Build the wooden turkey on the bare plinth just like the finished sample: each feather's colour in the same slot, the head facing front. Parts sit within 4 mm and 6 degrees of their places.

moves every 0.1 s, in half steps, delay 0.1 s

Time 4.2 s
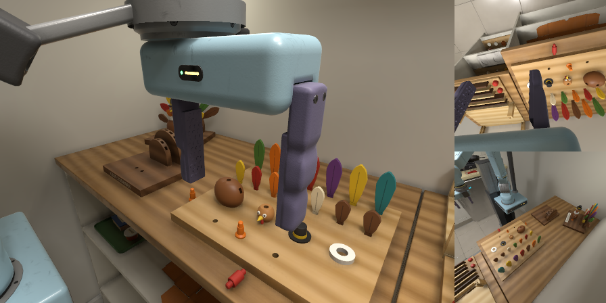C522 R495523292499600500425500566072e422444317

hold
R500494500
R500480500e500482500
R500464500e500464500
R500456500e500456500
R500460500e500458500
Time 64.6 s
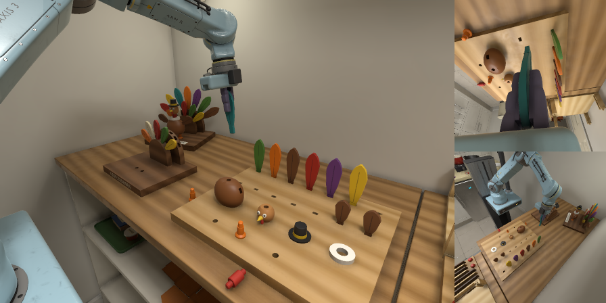C522 R502539419512599488567501574006e432467377

R489498507
R472496516
R449492529498500496500
R429490540496500495500
R417492549496500495500
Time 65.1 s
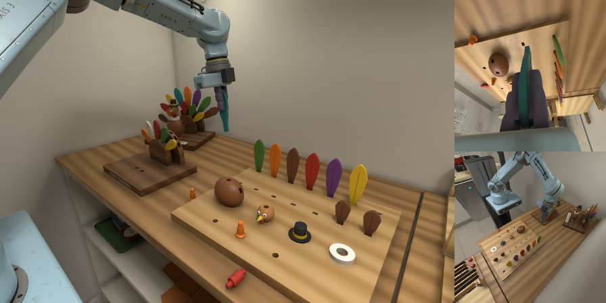C522 R495538422513598488567500574006e427467378

R413494552494500494500
R411496551494500494500
R410498552494500494500
R409500551494500494500
R411504551496500495500
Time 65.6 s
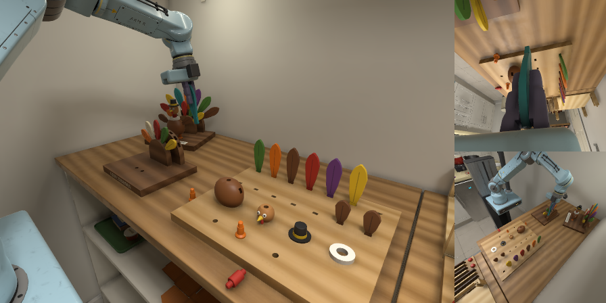C522 R471536436519597482567501574006e412470382

R411506551496502495500
R412508549494502494500
R414512550494500494500
R422516543496500495500
R449524529
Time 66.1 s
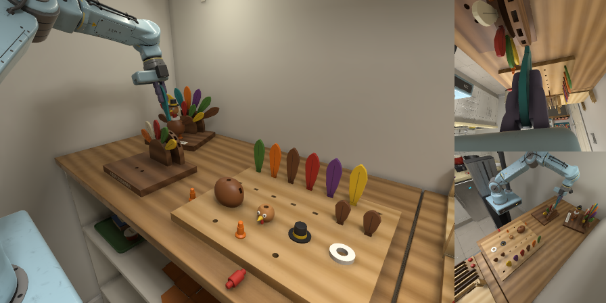C522 R447538450524594477567501574006e401480388

R474528513
R494520503
R500512500
R501506498
hold
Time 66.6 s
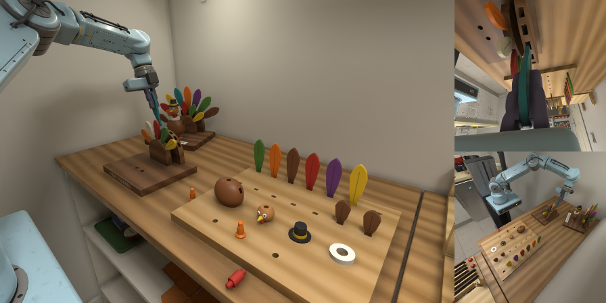C522 R439544454525594476568501574006e398485390

hold
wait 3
R503500499
hold
R501500498
hold
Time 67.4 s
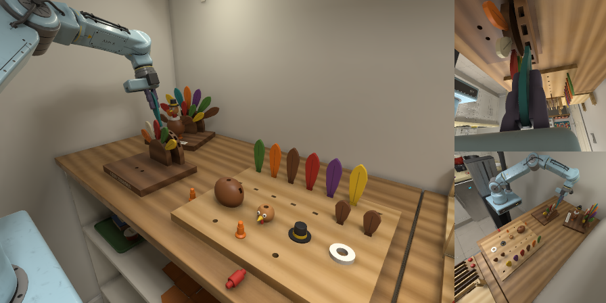C522 R440544454525594476568501574006e398485390

hold
R501506498501500498500
R504514498
R504518498501502498500
R505518496
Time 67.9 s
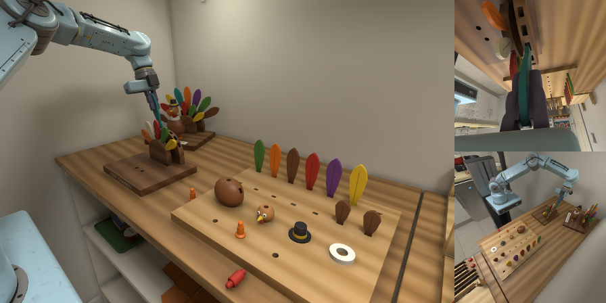C522 R440546453526594477568500574006e397485390

R505520496497500501500
R507522495
R506520497
R504512498499500502500
hold
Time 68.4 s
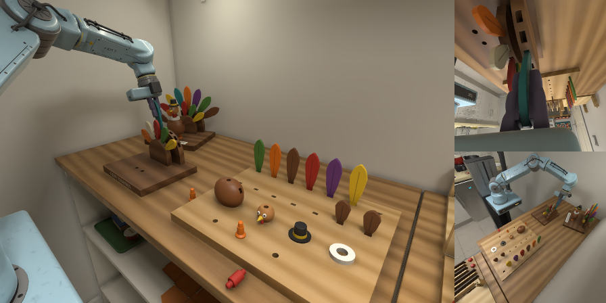C522 R442551452525594476568501573006e397486391

hold
hold
R501502498500502500510
hold
R501502498500500500500
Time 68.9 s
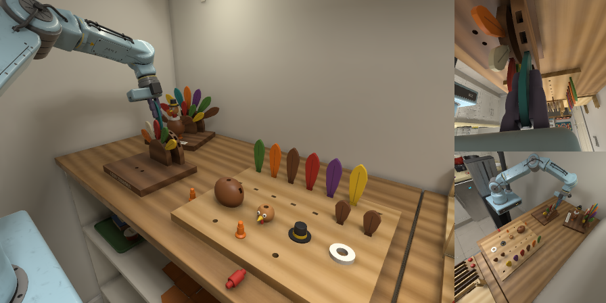C522 R442551452524594475569501573009e397487391

hold
R500492504
R497480510
R492460514
R487438515
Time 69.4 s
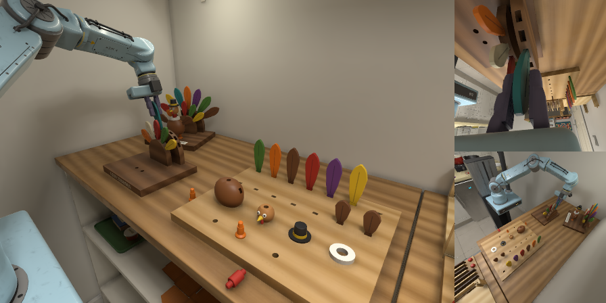C522 R441549453524594475568501573016e398487391

R491434511
R508448502
R536472489502500501503
R567488471504500505500e519472488
R588498458506500506500
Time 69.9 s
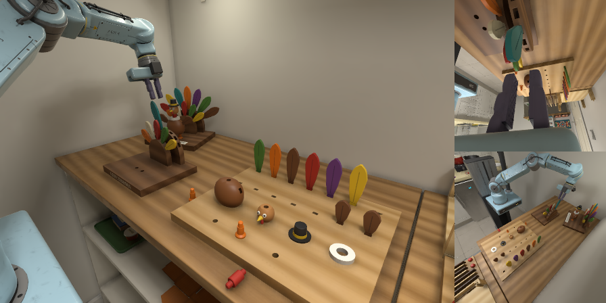C522 R445536453524594476568501573018e402483390

R595504455508500507500
R596506453508500507500
R595506455508498507500
R595508455507498508500
R593510454507500508500
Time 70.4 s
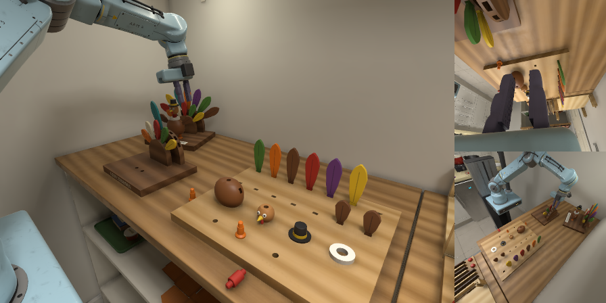C522 R471537441517597483568501574019e412474385

R593510454508500507500
R595510455508500507500
R596512453508500507500
R595512455508498507500
R596512453508498507500
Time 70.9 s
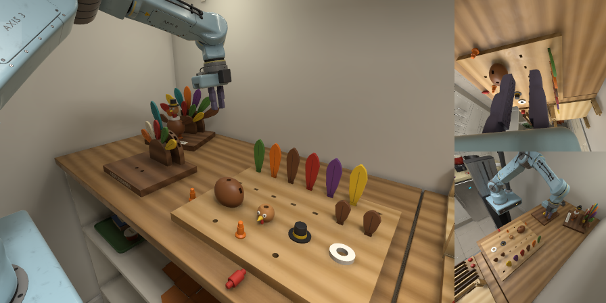C522 R497540428510599490568500574019e430471381

R595516455507500508500
R593520454505500507500
R593524454508500507500
R587532457508500507500
R583542460506498506500
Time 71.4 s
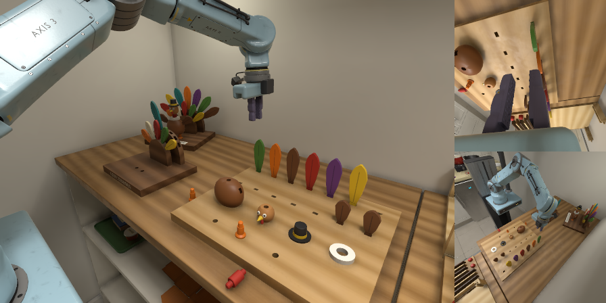C522 R523545416503600497567500574019e451475376

R561548470504498505500
R532546484
R512536495
R503522499
R500510500
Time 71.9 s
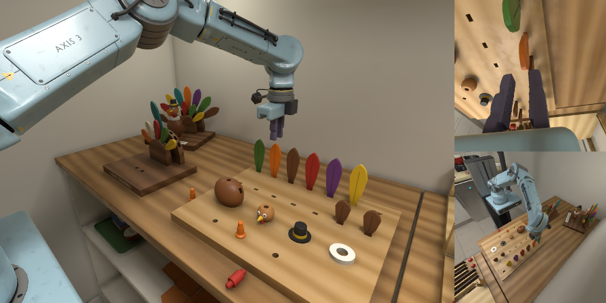C522 R534557410500600499567500575019e464483373

hold
hold
hold
R500514500502502501500
R500530500
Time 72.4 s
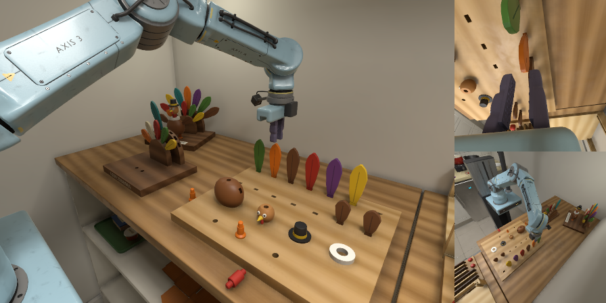C522 R534558410500600500567500575019e464483374

R499548497
R498556496e501526514
R497554498
R495546497
R498528496
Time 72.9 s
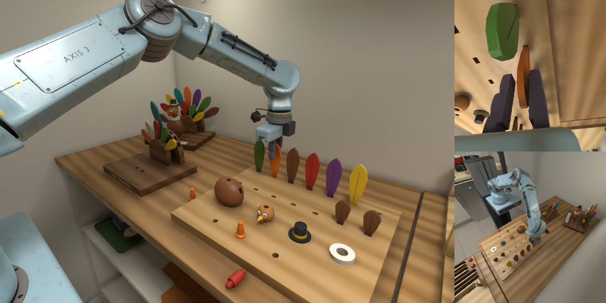C522 R534571410500600500567500574019e465489376

R499514497
R500506500
hold
hold
R500500500500500500481
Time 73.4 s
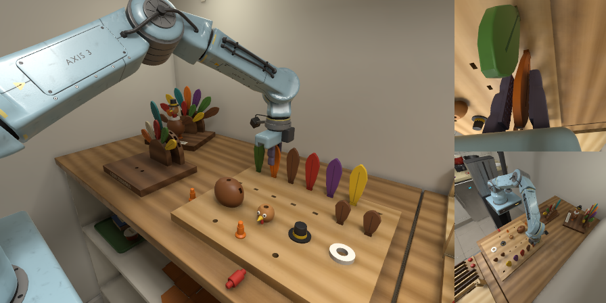C522 R533574409500600500567500574019e465490377

hold
hold
hold
hold
hold
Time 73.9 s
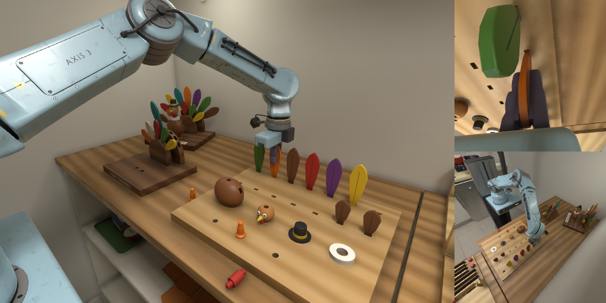C522 R533574409500600500567500574006e465490377

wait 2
R500486500
R500468500
R500444500
R500424500
R496406500
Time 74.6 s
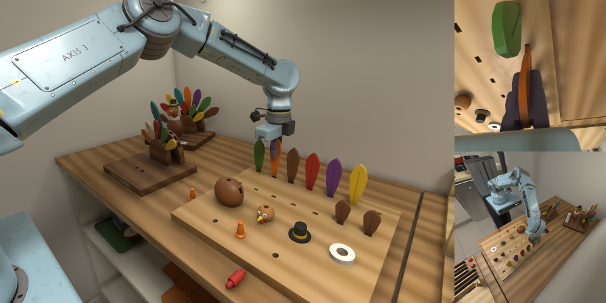C522 R533568409500600500567500574006e464487376

R489400503
R477398508
R467402513
R450414520
R435428525
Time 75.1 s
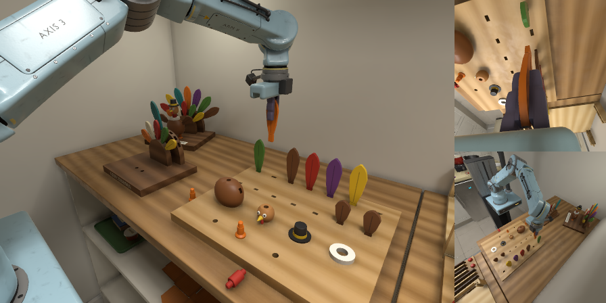C522 R529541411500600500567500574006e458474371

R421444533500502500500
R414462538
R408476540
R403482541
R404490540
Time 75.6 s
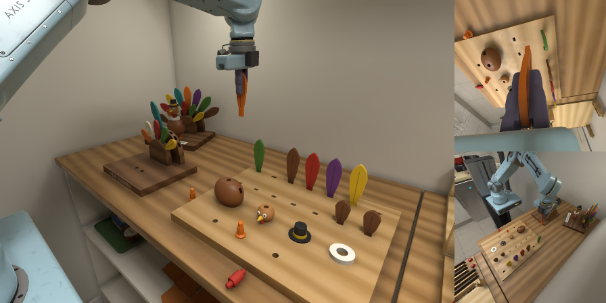C522 R507527420500600500568500574006e442464371

R406498541e436490512
R405502542
R405504542
R406508541
R406512541
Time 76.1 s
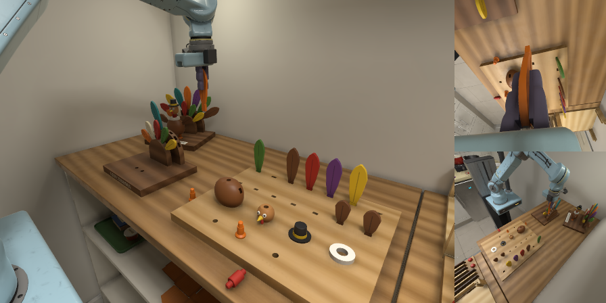C522 R480526432501600500568500574006e424461373

R405518542499502502500
R406524541
R416538538
R432548530
R460548518
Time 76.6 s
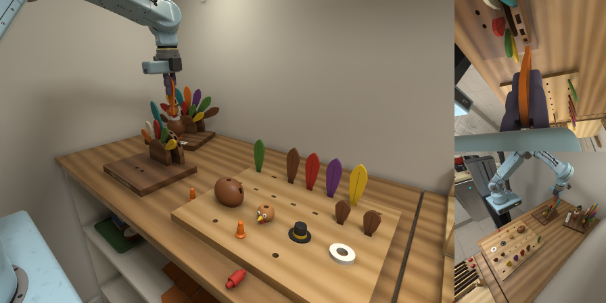C522 R455532443500600499569500573006e410463376

R482542508
R497528501
R500514500
hold
R500500500
